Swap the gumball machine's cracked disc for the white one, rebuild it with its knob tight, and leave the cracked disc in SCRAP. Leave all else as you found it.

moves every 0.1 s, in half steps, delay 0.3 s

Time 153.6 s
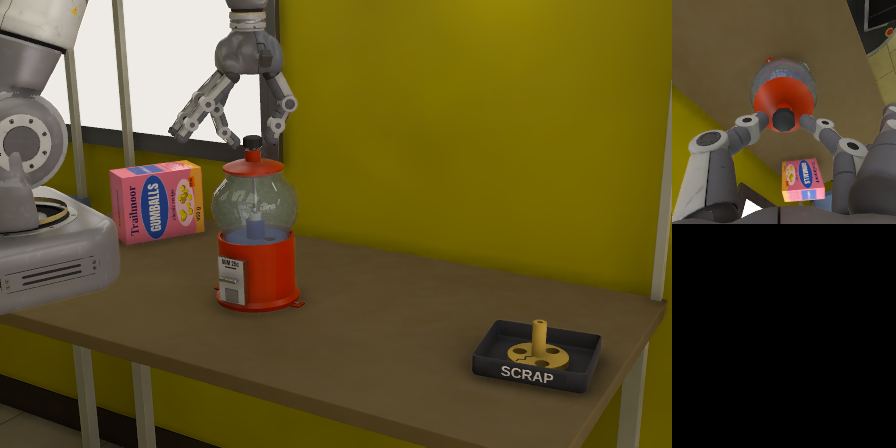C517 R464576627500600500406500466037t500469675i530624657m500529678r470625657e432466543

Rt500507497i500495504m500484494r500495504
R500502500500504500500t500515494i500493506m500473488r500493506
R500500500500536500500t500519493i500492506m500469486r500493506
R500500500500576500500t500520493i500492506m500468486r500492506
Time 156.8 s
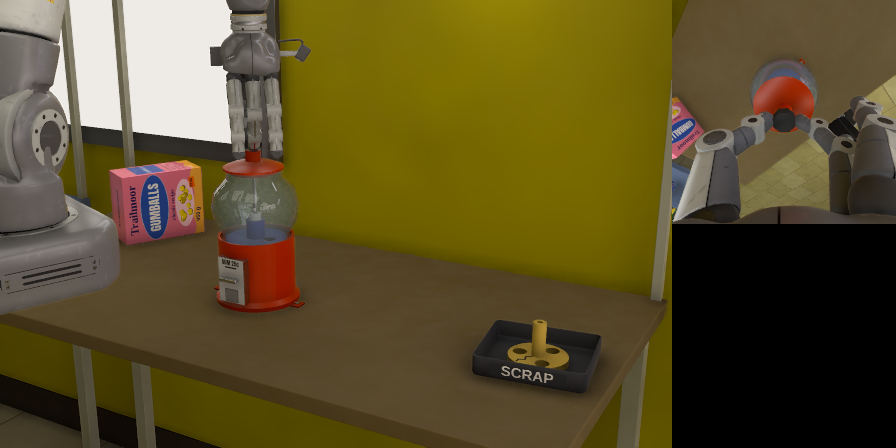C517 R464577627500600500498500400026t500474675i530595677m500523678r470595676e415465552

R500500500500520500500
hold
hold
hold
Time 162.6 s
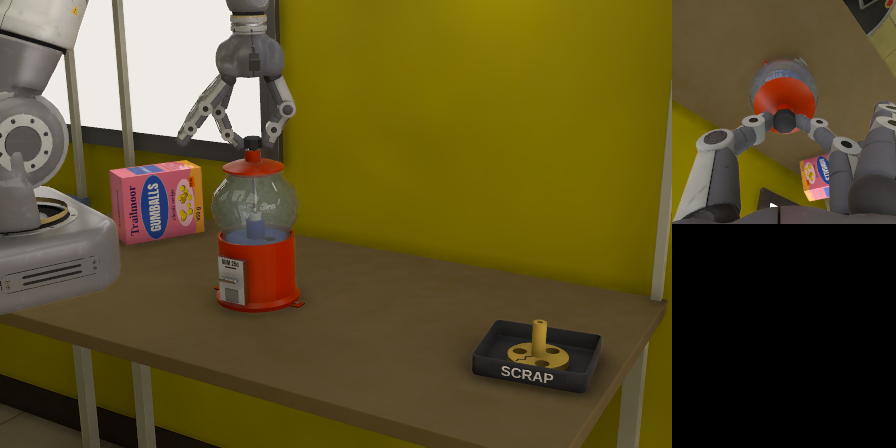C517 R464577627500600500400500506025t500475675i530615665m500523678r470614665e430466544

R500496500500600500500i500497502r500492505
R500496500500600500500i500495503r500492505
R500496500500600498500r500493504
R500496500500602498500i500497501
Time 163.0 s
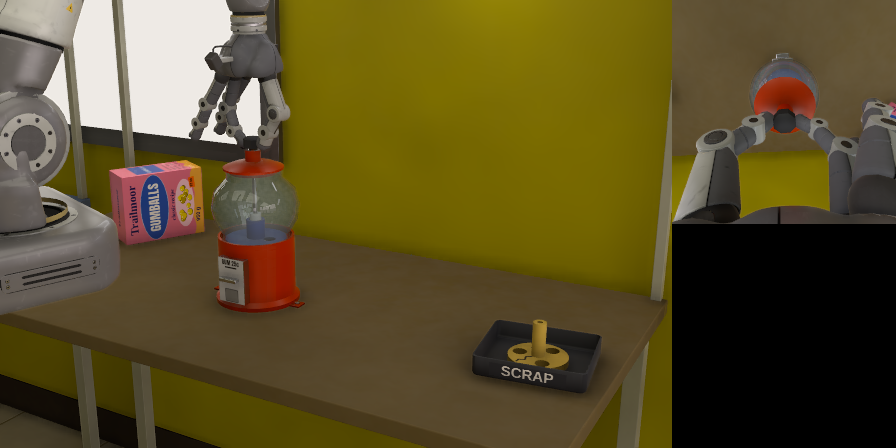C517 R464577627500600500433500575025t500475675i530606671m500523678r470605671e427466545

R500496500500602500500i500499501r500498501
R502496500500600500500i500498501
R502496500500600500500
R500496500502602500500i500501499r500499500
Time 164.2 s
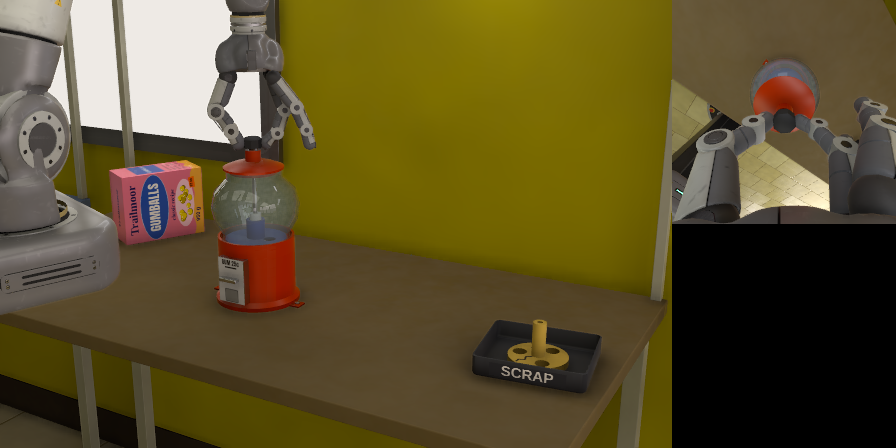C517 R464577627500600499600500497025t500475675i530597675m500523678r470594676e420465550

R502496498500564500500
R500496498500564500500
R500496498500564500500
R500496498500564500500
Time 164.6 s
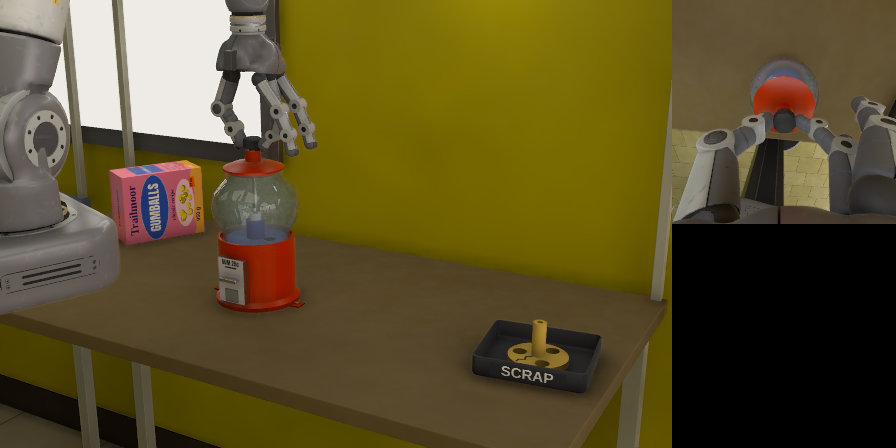C517 R464577627500600500583500445025t500475675i530596676m500523678r470594676e418465551

R500496498500564500500
R500496498500564500500
R500496498500560500500
R500496498500538500500
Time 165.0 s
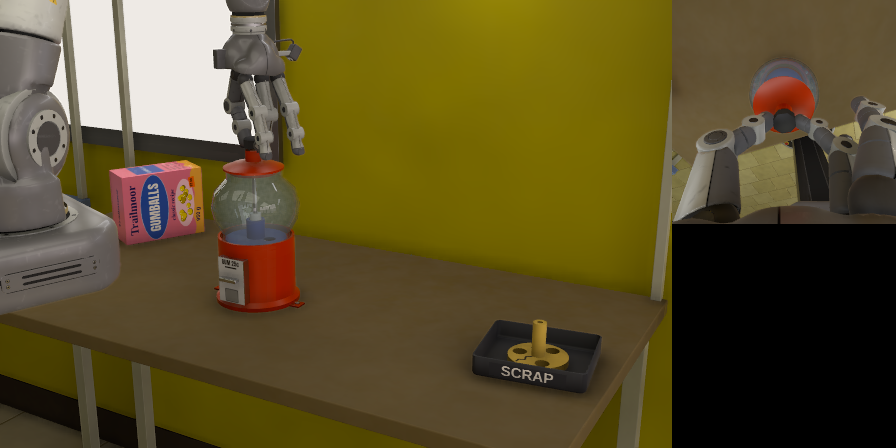C517 R464577627500600500548500412025t500475675i530596676m500523678r470594676e417465551

R500496498500516500500
hold
hold
R500496498500502500500t500522491m500466484
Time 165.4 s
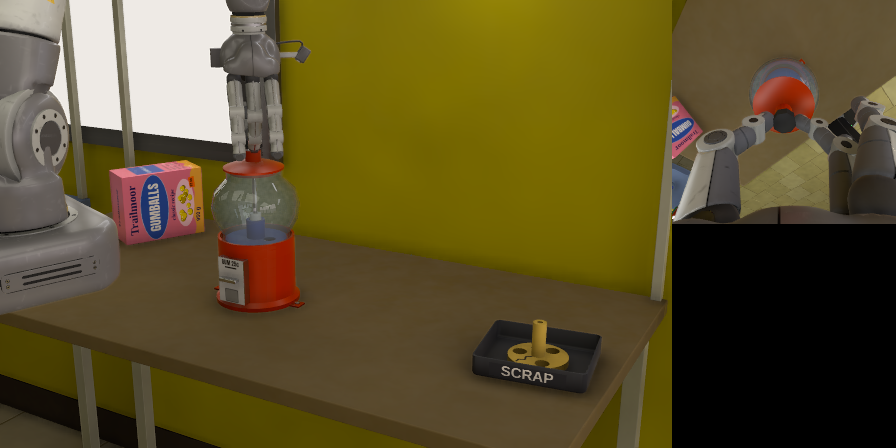C517 R464577627500600500516500401025t500475675i530596676m500523678r470594676e416465552

Rt500508498m500488496
Rt500499500m500501500
Rt500498500m500502500
Rt500497500m500503500
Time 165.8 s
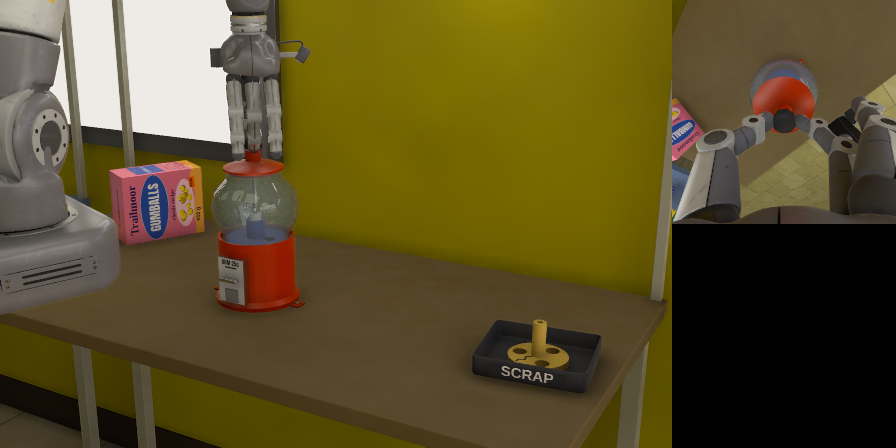C517 R464577627500600500517500401025t500475675i530596676m500523678r470594676e416465552

R500496500t500497500m500503500
R500482500t500488500i500514493m500512500r500514493
R500466500t500487500i500517491m500513500r500517491
R498446500t500490500i500519488m500510500r500521488
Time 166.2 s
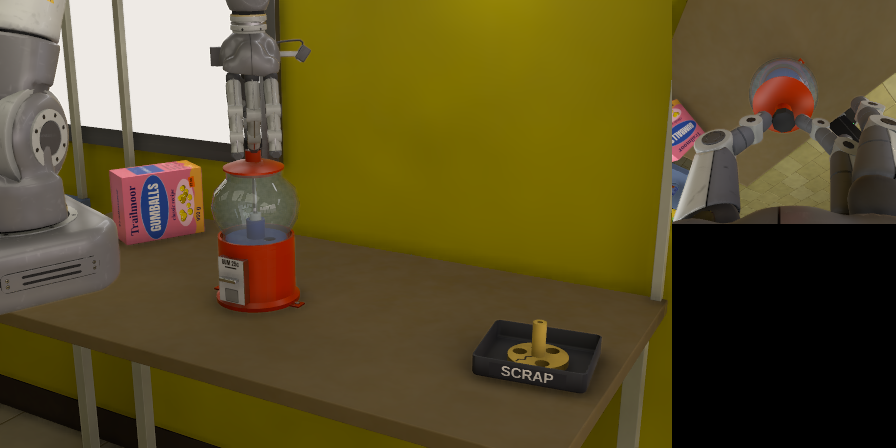C517 R464577627500600500515500401033t500471676i530596676m500527678r470594676e416465552

R500432500i500515489r500515490
R500432500i500512490r500512491
R500440500i500509493r500509493
R500456500r500506495
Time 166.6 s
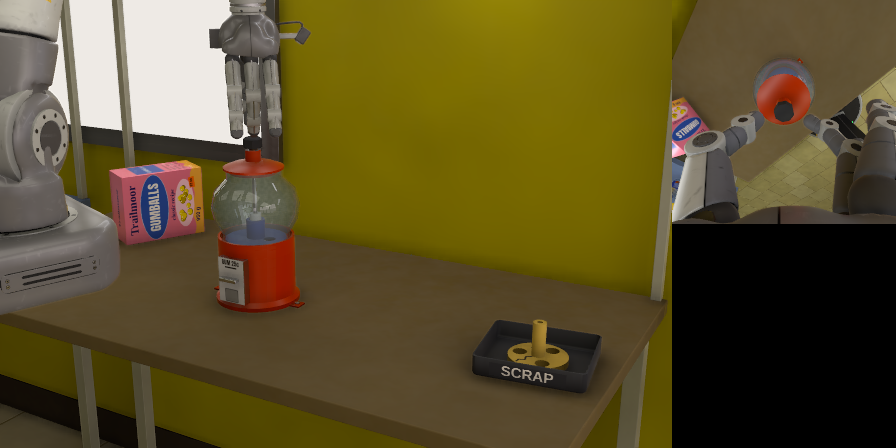C517 R464566627500600500515500401056t500460676i530615664m500539678r470615664e414463548

R500470500
R500484500r500501499
hold
R500500500
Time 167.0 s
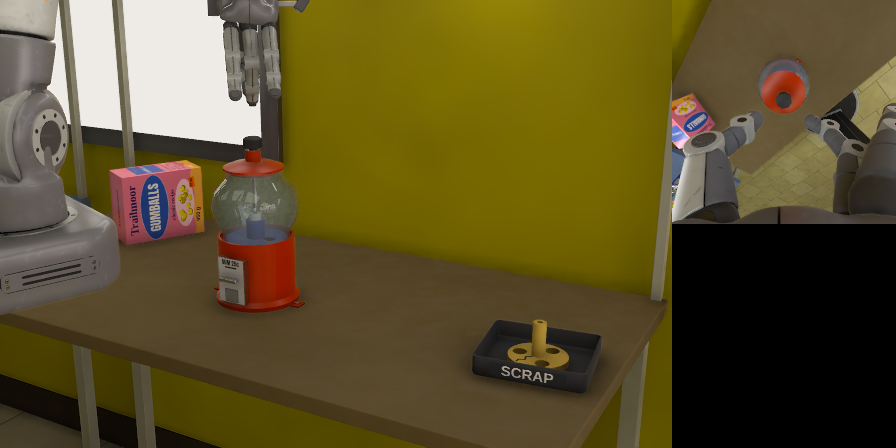C517 R464555627500600500515500401057t500459676i530625657m500539678r470624658e413462545

hold
hold
hold
hold
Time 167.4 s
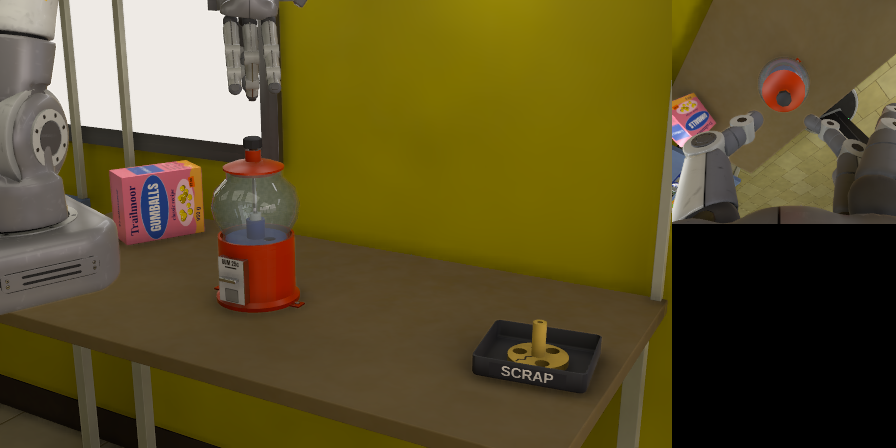C517 R464554627500600500515500401057t500459676i530625657m500539678r470625657e413462545

hold
hold
hold
hold
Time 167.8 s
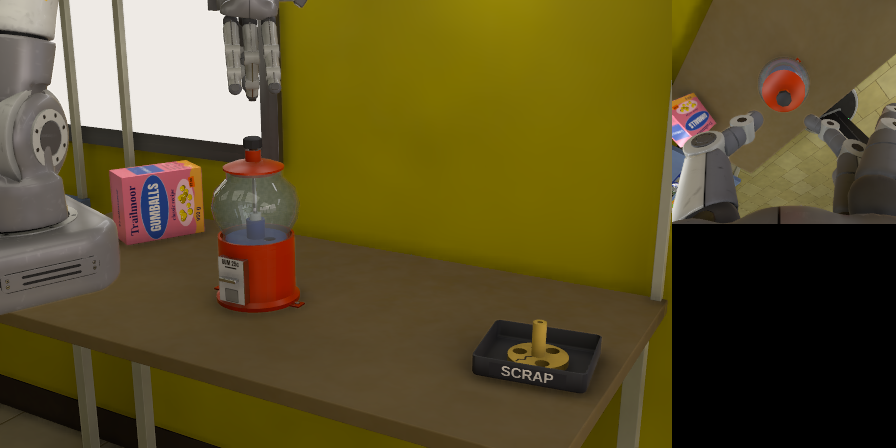C517 R464555627500600500515500401057t500459676i530625657m500539678r470625657e413462545

done
